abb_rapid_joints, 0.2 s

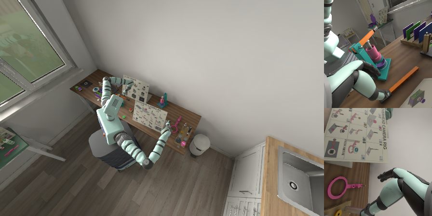R joints 49 97 -26 111 -87 43 121, 567 -322 238, 56 -10 -82, 36 92 14, 81, tips 13 -9 104, 18 87 105, 4 88 106. L joints 112 93 -121 97 -106 122 1, 375 480 114, -7 30 -95, 93 36 5, 40, tips 13 -13 105, 18 -66 105, 3 -65 105. Torso joints 150. Base. Camera 159 -731 1370, 33 47 -82, 83 -55 2
T_ROB_R: MoveAbsJ [48.5,96.8,-26.4,111.2,-86.9,43.2,120.5], vmax, fine, tool0;
T_ROB_R: g_MoveTo 80.6;
T_ROB_R: Set_thumb [13.0,-8.6,103.6];
T_ROB_R: Set_index [18.0,87.3,104.9];
T_ROB_R: Set_middle [3.7,87.8,105.6];
T_ROB_L: MoveAbsJ [112.5,93.4,-120.8,96.9,-106.0,121.7,1.1], vmax, fine, tool0;
T_ROB_L: g_MoveTo 39.6;
T_ROB_L: Set_thumb [12.9,-13.2,104.7];
T_ROB_L: Set_index [17.6,-65.6,105.3];
T_ROB_L: Set_middle [3.0,-65.2,105.1];
Set_torso [150.4];
Set_base [0.0,0.0,0.0];

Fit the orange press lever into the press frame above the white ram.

T_ROB_R: g_MoveTo 80.1;
T_ROB_R: Set_thumb [13.1,-8.2,103.5];
T_ROB_R: Set_index [17.9,87.0,105.1];
T_ROB_R: Set_middle [3.7,87.9,105.6];
T_ROB_L: MoveAbsJ [106.6,95.4,-119.9,98.7,-104.1,113.4,8.7], vmax, fine, tool0;
T_ROB_L: g_MoveTo 40.1;
T_ROB_L: Set_thumb [13.2,-12.8,103.8];
T_ROB_L: Set_index [17.5,-65.7,105.0];
Set_base [0.1,0.0,0.0];
